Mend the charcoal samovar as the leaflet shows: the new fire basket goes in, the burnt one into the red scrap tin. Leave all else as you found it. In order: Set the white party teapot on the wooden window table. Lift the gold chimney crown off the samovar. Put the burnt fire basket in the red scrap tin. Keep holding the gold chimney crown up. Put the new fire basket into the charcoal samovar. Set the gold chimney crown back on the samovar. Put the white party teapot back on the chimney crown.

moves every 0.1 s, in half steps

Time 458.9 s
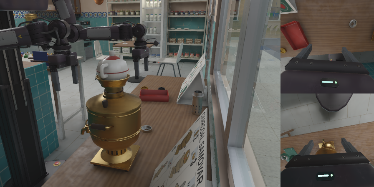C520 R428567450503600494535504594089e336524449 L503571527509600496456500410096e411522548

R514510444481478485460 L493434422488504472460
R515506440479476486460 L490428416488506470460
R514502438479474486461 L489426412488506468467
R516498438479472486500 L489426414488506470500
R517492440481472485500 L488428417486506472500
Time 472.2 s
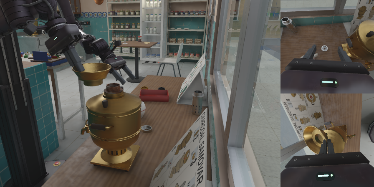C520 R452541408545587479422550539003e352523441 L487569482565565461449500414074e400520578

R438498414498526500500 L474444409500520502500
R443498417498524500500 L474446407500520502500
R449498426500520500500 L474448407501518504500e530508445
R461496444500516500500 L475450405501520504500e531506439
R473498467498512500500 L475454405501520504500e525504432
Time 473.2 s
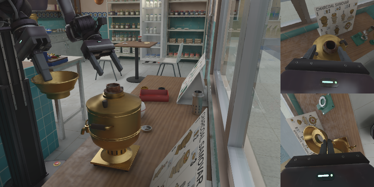C520 R438541387539587469432550554003e346524441 L475546430550570448428500431074e414520544

L493490463
L497496484
L497494496500500500500
hold
L498498502
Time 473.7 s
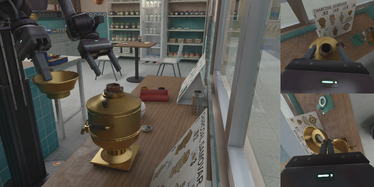C520 R438541387539587469432550554003e346524441 L474546427550570449428500431074e416519539

hold
hold
R498496502
hold
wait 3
R499496506 L499498506
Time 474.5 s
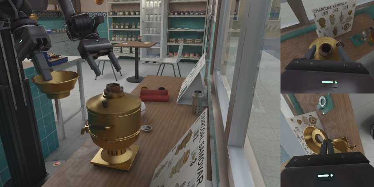C520 R438541387539587469432550554003e346524442 L474546426550570449428500431074e416519539

hold
R499496504
hold
hold
L507512497
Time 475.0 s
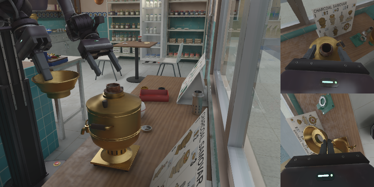C520 R438541387539587469432550554003e346524442 L474546427550570449428500431074e416519540

L514528489500502500500
L516540487
L514546489
L509538496498500500500
L502526502
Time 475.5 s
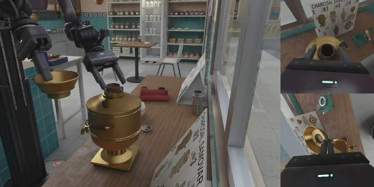C520 R438541387539587469432550554003e346524442 L478557423549570448427500431074e416518536

L497512505
hold
hold
L498498502500500500460
L498498502500500500460
L498498502500500500460
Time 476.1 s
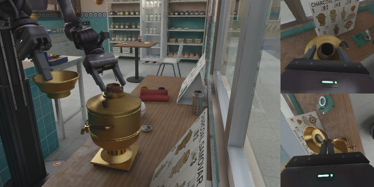C520 R438541387539587469432550554003e346524442 L478558423549570448427500431074e415518536

hold
L498498502500500500460
L498498502500500500460
L499498504500500500490
L499498504500500500490
L500498502500500500490
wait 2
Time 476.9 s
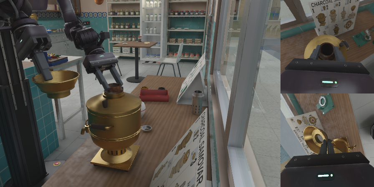C520 R438541387539587469432550554003e346524442 L478558423549570448427500431047e416518536

L499498504
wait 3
L498482502
L498462502
L498434502
L498412502
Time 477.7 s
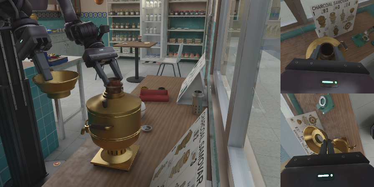C520 R438541387539587469432550554003e346524442 L478551423549570448427500431047e416518536

L498396502
L499392504
L502398510500500498500
L504414522499500494500
L513446548499498484500
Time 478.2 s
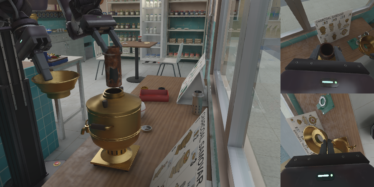C520 R438541387539587469432550554003e346524442 L479524425550569448427501431047e420516534

L525476577500498478500
L531504596500498478500
L532522602500496482500
L530532602502488487500
L530536602501480494500
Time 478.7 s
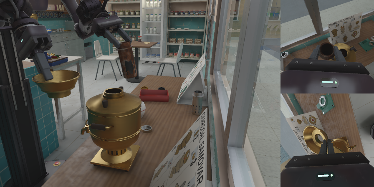C520 R438541388539587469432550554003e346524442 L487526450564559451432514428047e423517559

L530540602500476498500e500488573
L532542602500474500500
L530542602502476500500
L530542602502478498500
L530542602500480498500
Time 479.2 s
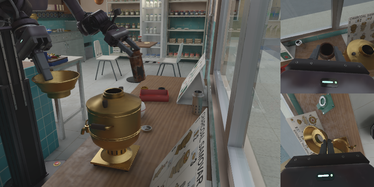C520 R438541388539587469432550554003e346524442 L497538478574559467450515415047e421514578

L528544601500480500500
L528542601500478500500
L528542601502478498500e486484541
L528542603502478498500e489484539
L528540603500478498500e484488532
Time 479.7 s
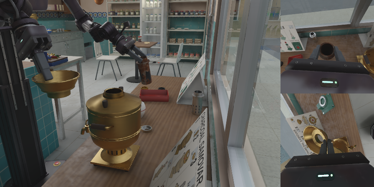C520 R438541388539587469432550554003e346524442 L505550505579558483468516407047e415510591

L528540601498478500500e481490526
L526540601498478502500e482490524
L526540601497478505500
L526540601495480505500
L526540601493480505500
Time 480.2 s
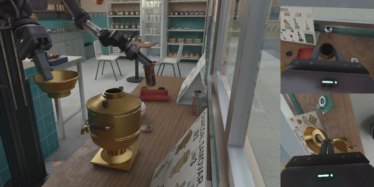C520 R438541388539587469432550554003e346524442 L514562533580560497487512402047e409508598

L525540599493480505500
L525538599493478505500
L524538601493478505500e498500500
L524538601493478507500e504500499
L525536599493478505500e507502495
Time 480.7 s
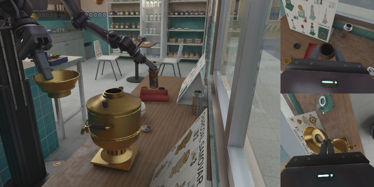C520 R438541388539587469432550553003e346524442 L522574561575565508507504400047e407507599

L522534593495480505500
L519532586495480505500
L515522564495486505500
L508512539496490503500
L502504520
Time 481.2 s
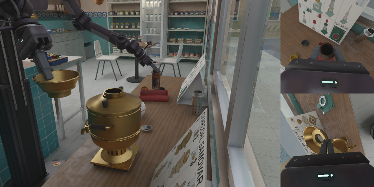C520 R438541388539587469432550553003e346524442 L528582581570569516522500403047e409508597

L497500507
hold
L498494500
hold
hold
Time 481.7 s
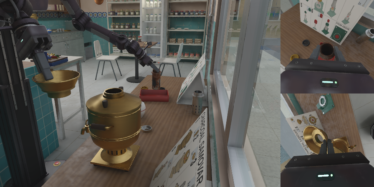C520 R438541388539587469432550553003e346524442 L528582582570569517523500403047e409508597

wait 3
L495496495
hold
L495496497
hold
hold
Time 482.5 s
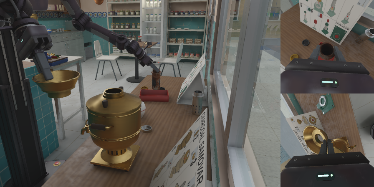C520 R438541388539587469432550553003e346524442 L528582582570569517523500403047e409508597

L498498500
L501508504
L502524508
L502542508
L499556506
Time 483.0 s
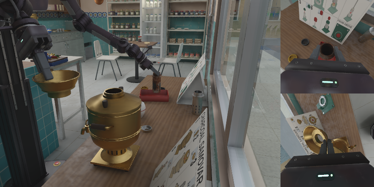C520 R438541388539587469432550553003e346524442 L529590584570569517523500403047e411510594

L498550502
L498536498
L496522499
L496516501500500500527
hold
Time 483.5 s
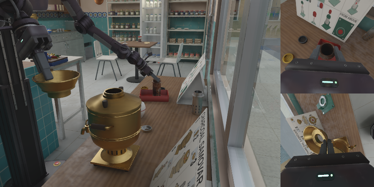C520 R438541388539587469432550553003e346524442 L529599584570569516523500403047e415512588

L496500499
hold
hold
hold
hold
hold
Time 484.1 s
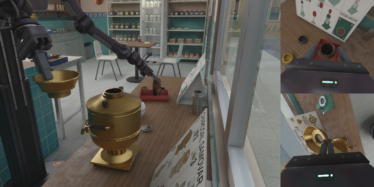C520 R438541388539587469432550554003e346524442 L529599584570569516523500403074e415512587

L498482498
L498464498
L499448496
L504444487500502500500e497486525
L508460478500508500500
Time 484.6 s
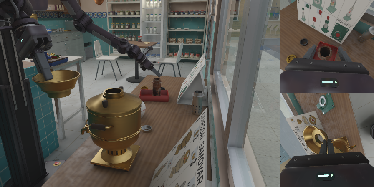C520 R438541388539587469432550553003e346524442 L530588582570569515521500402074e412510593

L511484471500510502500
L508494480
L500498492500502500500
hold
hold
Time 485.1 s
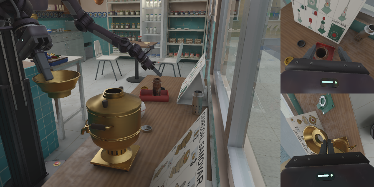C520 R438541388539587469432550554003e346524442 L531588578570570513517500402074e413509593

L498496500
B506501496
B516501488
B526502480
B535502474
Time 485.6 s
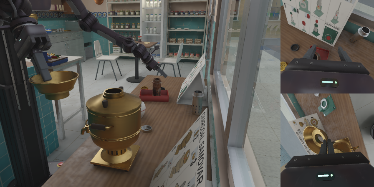C520 R440541382538587467434550556003e350524439 L541587568571570509513500401074e423510588

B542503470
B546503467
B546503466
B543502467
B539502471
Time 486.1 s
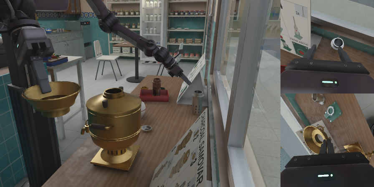C520 R447541361533587463442549564003e364524431 L571588533571570501501500400074e454509570

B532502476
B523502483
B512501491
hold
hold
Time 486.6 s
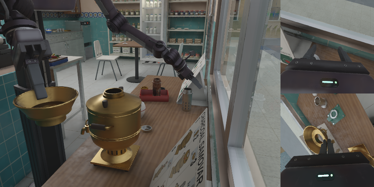C520 R448541354532587462444550567003e369524427 L579588521571570498496500400074e466509560

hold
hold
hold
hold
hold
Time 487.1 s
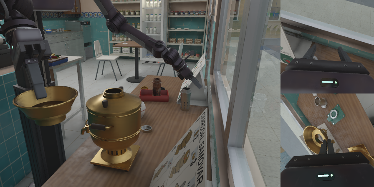C520 R448541354531587462444550567003e369524426 L579588521571570498496500400074e467509560

hold
hold
L489500511
L483506520
R499498498 L473514538
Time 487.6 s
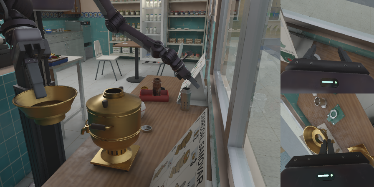C520 R448541354532587462444550567003e369524426 L577589524571570498496500400074e465509562

L464518552
L459520557
L462522553499500498500
L474526535
L486530517
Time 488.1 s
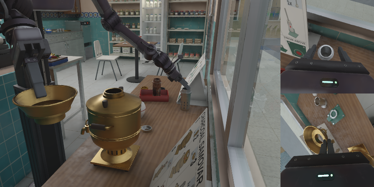C520 R448541355532587462444550567003e369524426 L568596537572569497496500400074e459508568

L495526504
L497518499
L497508499
hold
hold
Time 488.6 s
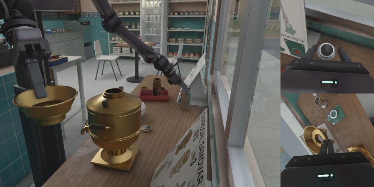C520 R448541354532587462444550567003e369524426 L568600537572569497496500400074e459509566

L496498500500500500460
L497498499500500500460
L497498499500500500460
hold
hold
L498498501500500500460
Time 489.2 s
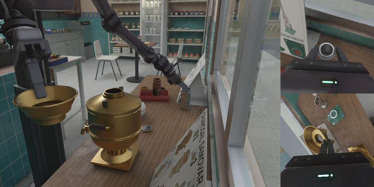C520 R448541354532587462444550567003e369524426 L568600537572570497496500400053e459509566

L498498501500500500460
L498498501500500500490
L497498499500500500490
L497498499500500500490
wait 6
L498500501
hold
hold
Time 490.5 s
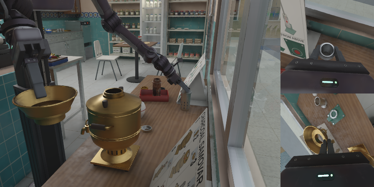C520 R448541354532587462444550567003e369524426 L568600537572570497496499400047e459509566

L497486499
L497472497
L496448491
L486434478499502498500e491478534
L475432452497508497500
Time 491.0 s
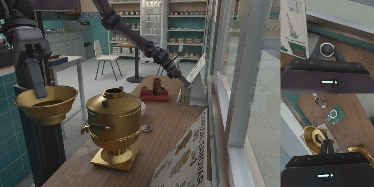C520 R448541354532587462444550567003e369524426 L566589534572570496495499400047e457506571

L462444427495512498500
L459450413494512496500
L457450410494512496500
L455452410495512498500e493500503
L458452411495512498500e497502499
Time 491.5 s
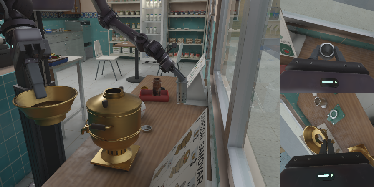C520 R448541354532587462444550567003e369524426 L555575510572568484483494402047e453504575

L456454412494510496500e498506494
L455454410492510497500e500508489
L455452410493512499500
L455452410495512498500
L455454410499514494500
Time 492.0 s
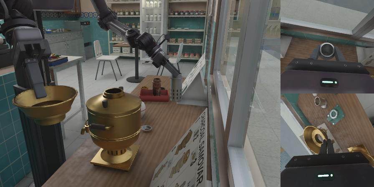C520 R448541354532587462444550567003e369524426 L543563485571565473473490404047e452507573

L454454409503520492500
L455454410503522492500
L453456411503520492500e525512472
L453456411503520492500e529514466
L453456411503522492500e528516460
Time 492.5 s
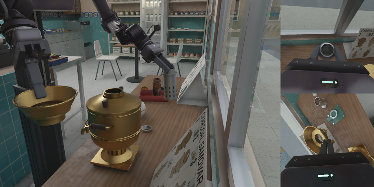C520 R448541354532587462444550567003e369524426 L530551460569561462454496411047e458510565

L453458409505520491500
L453456409505520491500
L453456411503522492500
L452458412503524492500
L451458410504526490500
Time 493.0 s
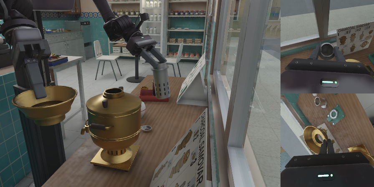C520 R448541354532587462444550567003e369524426 L517540435565558451437504423047e465515551

L451458410504526490500
L450458413506522498500
L450458415504518505500
L450458413504516509500
L449460415505514513500
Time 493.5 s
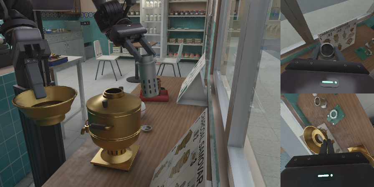C520 R448541354532587462444550567003e369524426 L504529411553562442423506436047e467518531

L451462421504514514500
L454464428504514514500
L465472448503512512500
L477480466501508508500
L490490487502504504500
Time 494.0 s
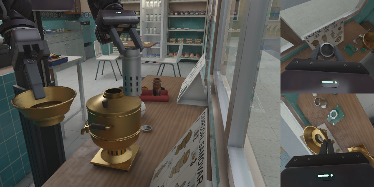C520 R447541354532587462445550567003e369524426 L495523395540569440417500444047e459519511

L497494499
hold
hold
hold
hold
L499498507
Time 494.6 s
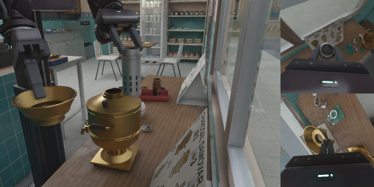C520 R447541354532587462444550567003e369524426 L495523395540570440417500445047e459519510

hold
hold
L500496504
hold
hold
B496499502
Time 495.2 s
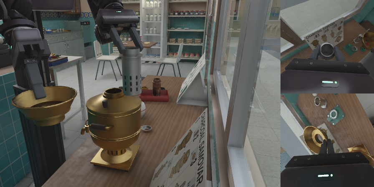C520 R448541354532587462445550567003e369524426 L495523395540570440417500445047e459519510

B484497510
B469495520
B456493528
B449491532
B449491532
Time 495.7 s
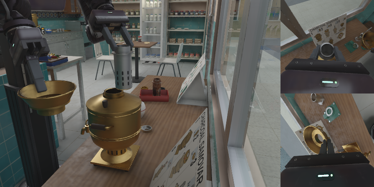C520 R442541368535587464439550562003e358524434 L486522412545570444421500438047e442519525

B455492528
B467494521
B483497511
hold
hold
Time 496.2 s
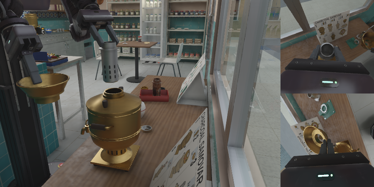C520 R435541378537587467436550558003e349524437 L476522425548569447426501433047e425519534

hold
hold
hold
hold
hold
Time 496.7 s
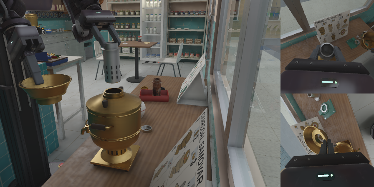C520 R436541378537587467436550558003e349524438 L477522426548569447426500433047e426519534

hold
hold
hold
hold
hold
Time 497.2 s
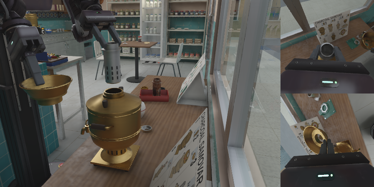C520 R437541378537587467435550558003e349524438 L478523425548570447426500433047e426519534

hold
hold
hold
L499508498
L498520494
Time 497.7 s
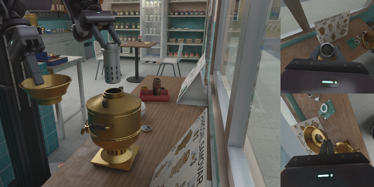C520 R437541378537587467435550558003e349524438 L477523425548570447426500433047e426519534

L498528494
L499530496
L498532501
L499536502
L499548504
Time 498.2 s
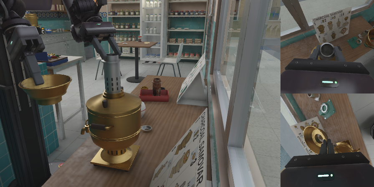C520 R436541378537587467436550558003e349524438 L478533423548570447426500433047e424520535

L500560506
L500572506
L497580505
L497568505
L499548504
